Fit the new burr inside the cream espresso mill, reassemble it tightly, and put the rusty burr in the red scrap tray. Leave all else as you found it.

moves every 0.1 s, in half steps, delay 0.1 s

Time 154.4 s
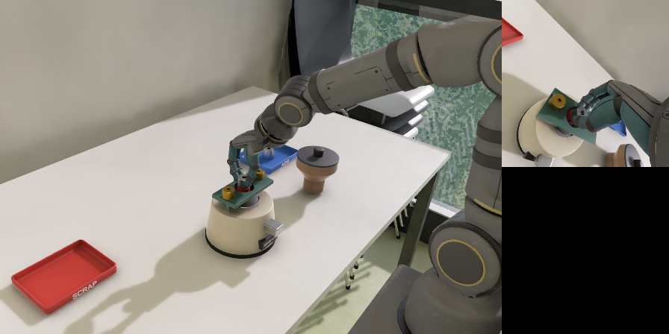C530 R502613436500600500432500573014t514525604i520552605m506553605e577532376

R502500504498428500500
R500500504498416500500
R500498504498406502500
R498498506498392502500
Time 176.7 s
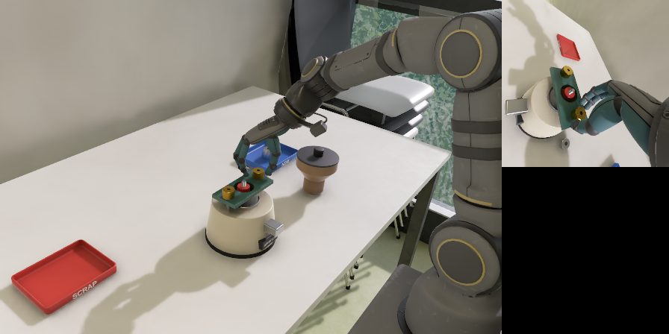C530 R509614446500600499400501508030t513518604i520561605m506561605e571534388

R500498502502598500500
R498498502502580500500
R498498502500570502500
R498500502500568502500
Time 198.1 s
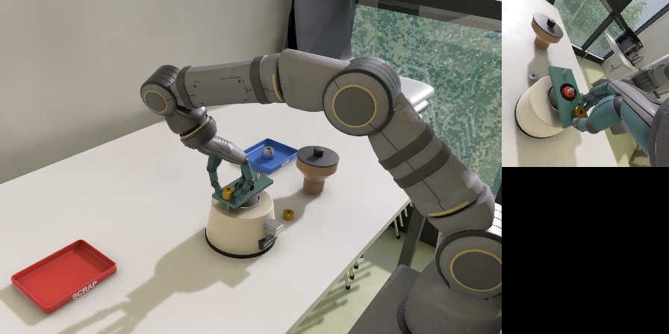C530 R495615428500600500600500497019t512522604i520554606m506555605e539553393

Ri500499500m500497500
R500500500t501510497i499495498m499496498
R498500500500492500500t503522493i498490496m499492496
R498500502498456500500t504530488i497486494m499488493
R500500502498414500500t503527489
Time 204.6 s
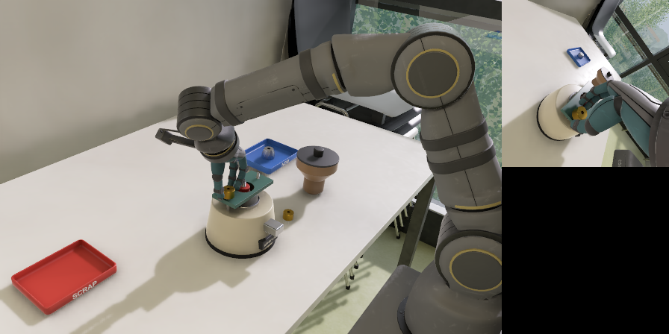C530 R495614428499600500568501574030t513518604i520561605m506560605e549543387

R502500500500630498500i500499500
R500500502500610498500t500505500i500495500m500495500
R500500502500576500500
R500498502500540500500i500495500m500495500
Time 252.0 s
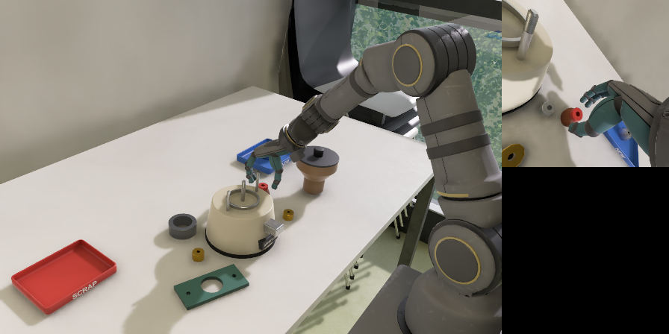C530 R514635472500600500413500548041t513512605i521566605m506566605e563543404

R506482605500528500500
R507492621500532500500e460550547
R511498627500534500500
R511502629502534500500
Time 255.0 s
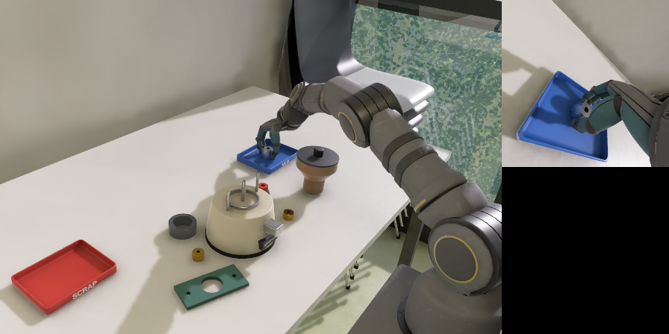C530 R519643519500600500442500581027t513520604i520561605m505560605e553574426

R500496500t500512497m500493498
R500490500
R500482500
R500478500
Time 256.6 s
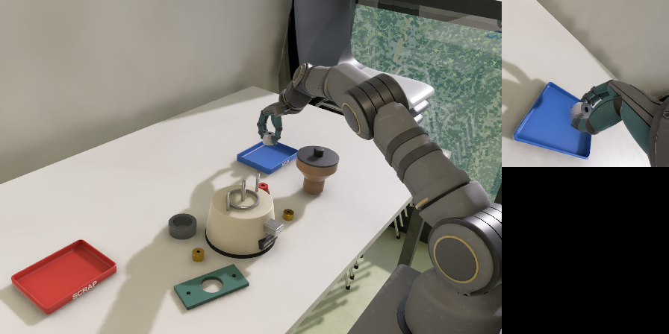C530 R519630518500600500441500580026t513521604i520561605m505560605e553569424

R522382447500490500500e512418445
R532400424500490500500e515406425
R539424403500490500500
R546454387498490500500
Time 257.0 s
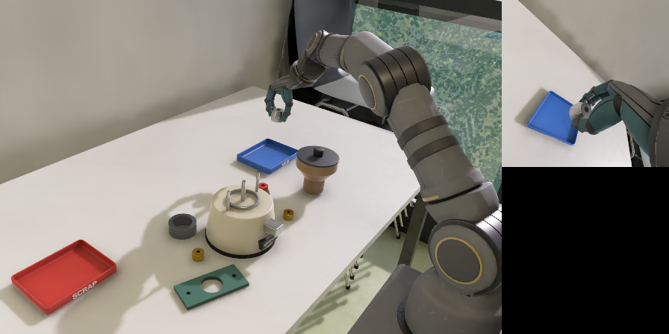C530 R523610508500600501436499577026t513521604i520561605m505560605e556555415

R547476377498490500500
R537492370498490500500
R522498367498488500500
R502500366498488498500
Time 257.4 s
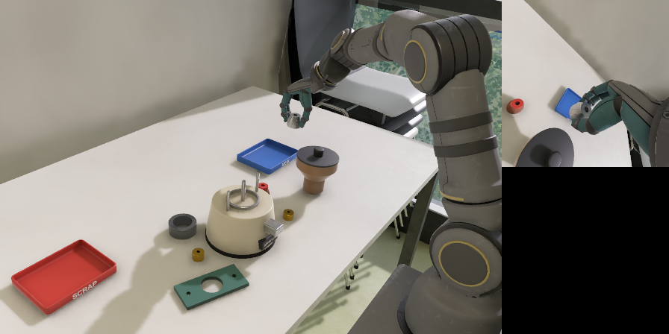C530 R531606484499600501431499572026t513521604i520561605m505560605e567537393

R481502368498488498500
R457502375498490500500
R438500381498490500500
R422500390498490500500
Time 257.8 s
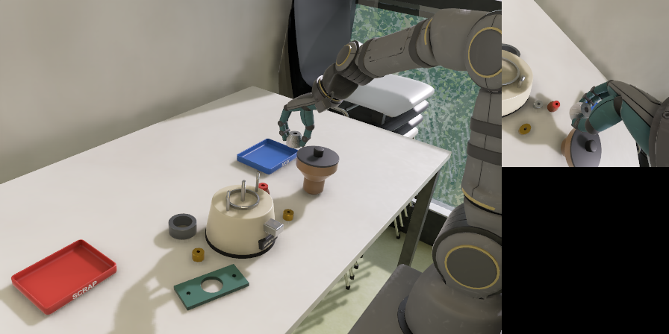C530 R525606461500600501427499568026t513521604i520561605m505560605e580532380

R413500397500490500500
R407506403500490500500
R410510409500490500500
R431514431498492500500
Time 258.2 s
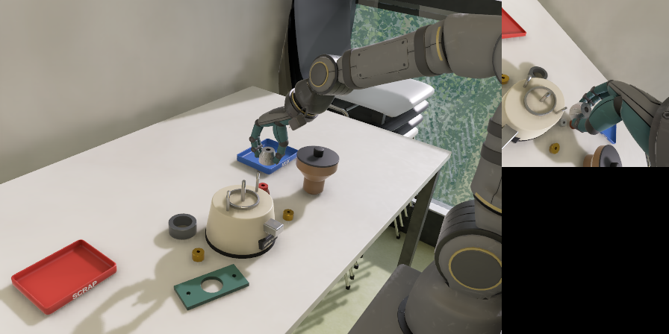C530 R510607443500600501422499563026t513521604i520561605m505560605e582531376

R455516455
R476514476
R487510487
R492504493500498500500
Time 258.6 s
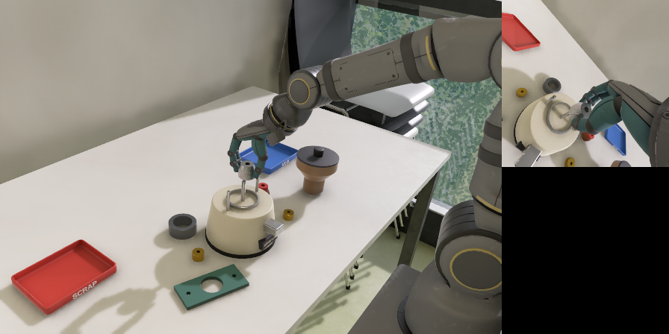C530 R504609437500600500421500562026t513521604i520561605m505560605e581531376

R496502498
hold
hold
hold
hold
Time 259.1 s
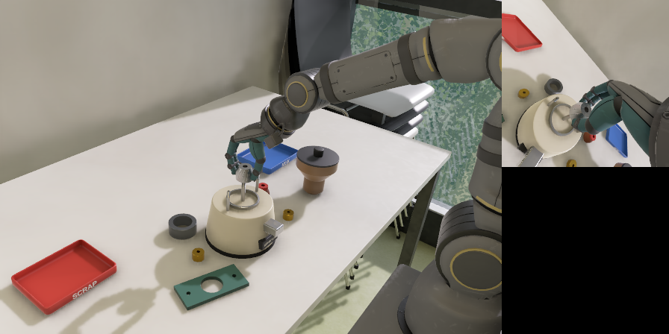C530 R503610436500600500421500561026t513521604i520561605m505560605e580531376

hold
R498504502
R498508502500500502500
R498514502
R500514502
hold
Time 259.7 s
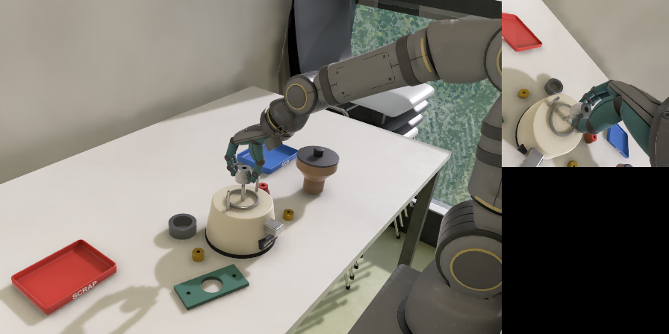C530 R503612436499600500421499561026t513521604i520561605m505560605e579532377

R500506502
hold
hold
hold
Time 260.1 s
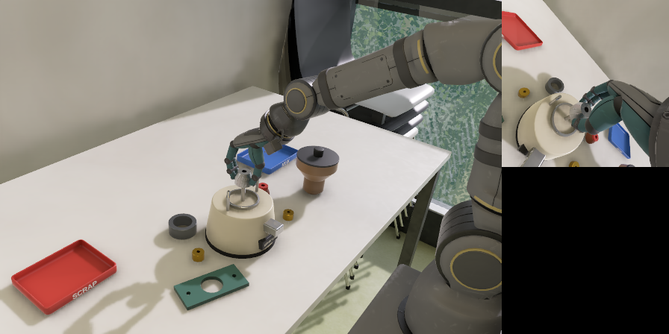C530 R503613437499600500421499561026t513521604i520561605m505560605e579532377

R500504500
R500508500
R500514500
R500520502
R500530502
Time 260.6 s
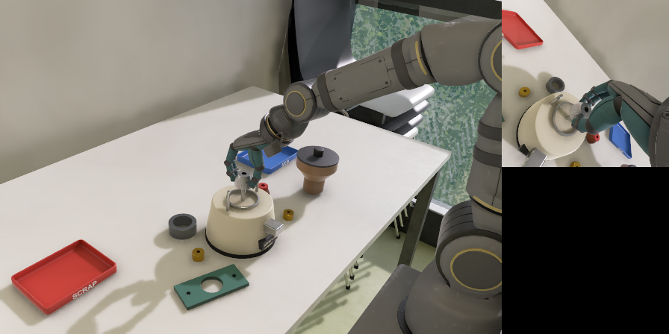C530 R503615436499600500421499561026t513521604i520561605m505560605e578532378

R500540502
R500538500
R500532500t501513497i499493499m500493498
R500518500t500505499i500498499m500498499
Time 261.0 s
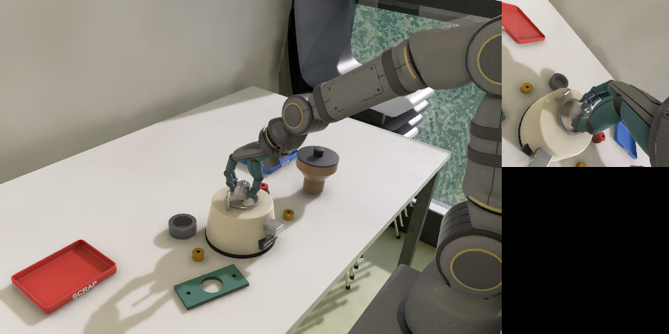C530 R503621436499600500421499561026t513521604i520561605m505559605e574532379

Rt500499500i500501500m500501500
Rt500499500i500501500m500501500
Rt500498500i500502500m500502500
Ri500502500m500502500
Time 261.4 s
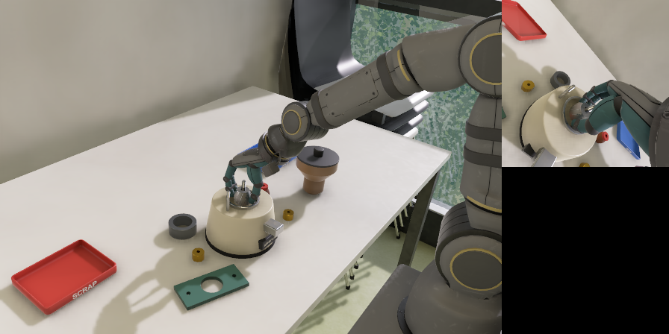C530 R503623436499600500421499561030t512519604i520562605m505561605e574532380

hold
hold
Rt500498500i500499500
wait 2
R500482502t500498500
R500464502
R500444502
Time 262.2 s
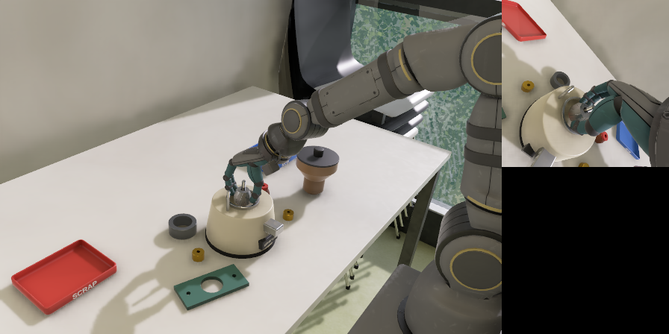C530 R502620436499600501421499561034t512516604i520563605m505563605e575532379

R500436504
R494440526498498500500
R490452551498496500500i500501500
R486472587500494500500t501505500i500498500m500497500
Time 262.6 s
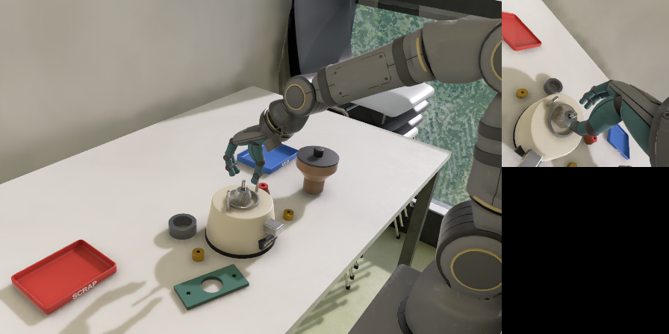C530 R502610440499600500420500560034t512516604i520563605m505563605e577532378

R490488612500490500500t500501500i500499500m500499500
R513498623500490500500t501507499i500497500m500497499
R542504617500488500500t500499500i500500501m500501500
R563526599502490500500m500501500
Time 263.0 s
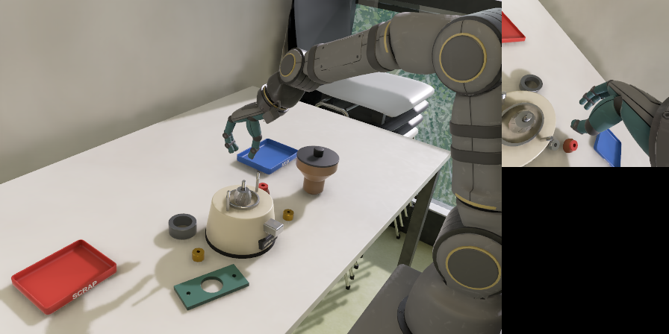C530 R502609457500600499417500556028t513520604i520561605m505561605e569534385

R567554577502488500500i500501500
R552588552502490500500
R534606533502490500500
R519596515
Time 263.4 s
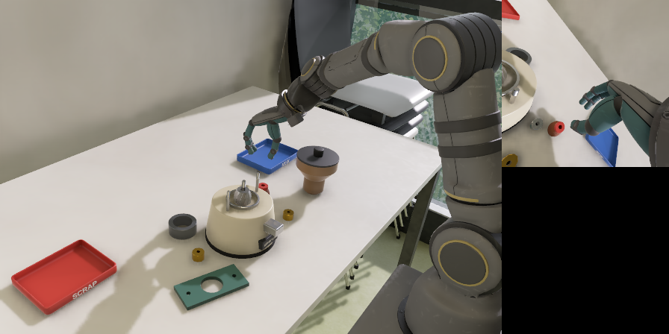C530 R513622471500600500413500550031t513517604i520562605m505562605e565539397

R508572505500496500500
R502542500
R500522500
R500510500
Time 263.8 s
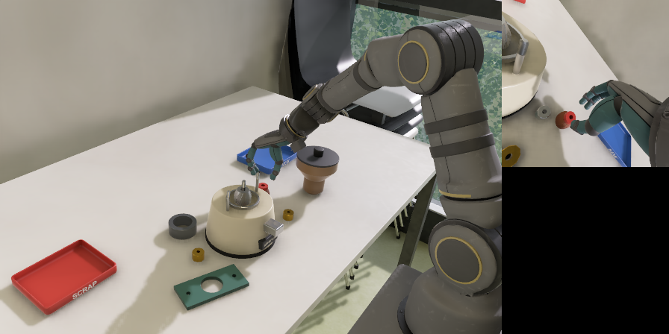C530 R514632472500600500412500548032t513517604i520562605m505562605e563541402

hold
hold
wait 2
R500512500
R500526500t500502500i500497500m500498500
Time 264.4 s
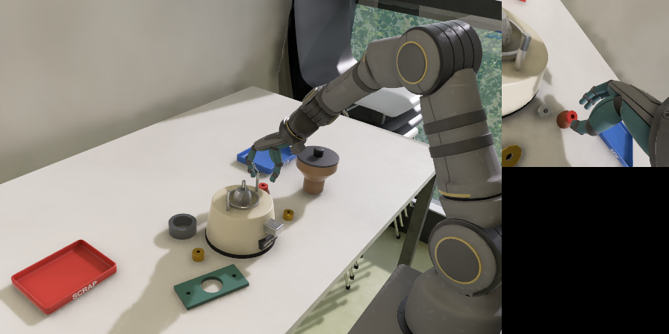C530 R514632472500600500412500548032t513517604i520562605m505562605e563541402

R500536500i500499500m500499500
R500536500t501507499i500497499m500497499
R500524500t500499500i500499500m500499500
R502512500t500504500i500497500m500498500
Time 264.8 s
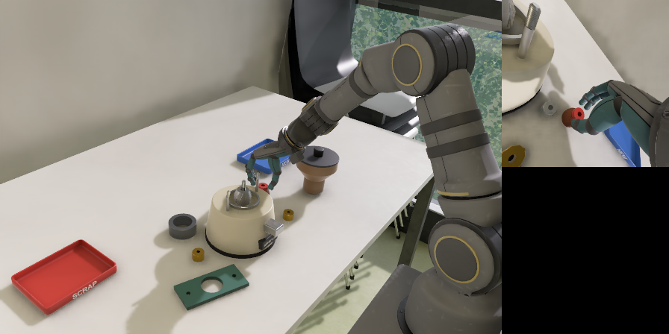C530 R514639472500600500412500548025t513521604i520559605m505560605e563543405

Rt500499501i500500501
R500500500t500502500
Rt500507498i500497499m500497499
Rt500504500i500494500m500496500
hold
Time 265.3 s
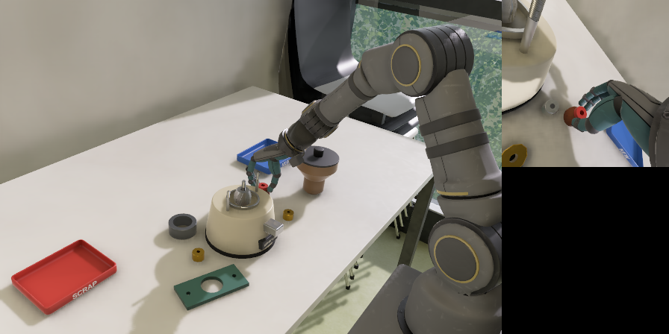C530 R514639472500600500412500548020t513524604i520557605m505558604e563544405

Rt500496501m500502501
Rt500501500i500500499m500501500
Rt501508498i499498499m500498499
Rt501514496i499494498m500492498
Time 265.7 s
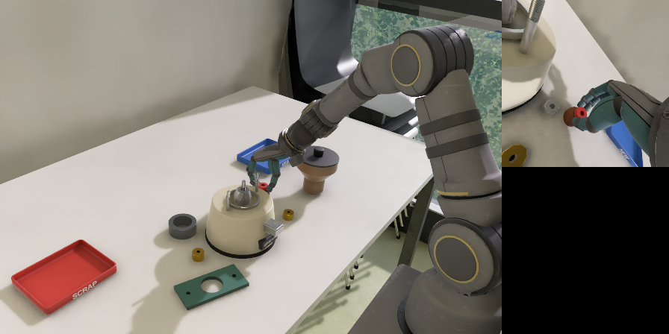C530 R514639472500600500412500548020t513523604i520554605m505558605e563544405

Rt501513496
R500492500i499493498
R500484500
R500478500
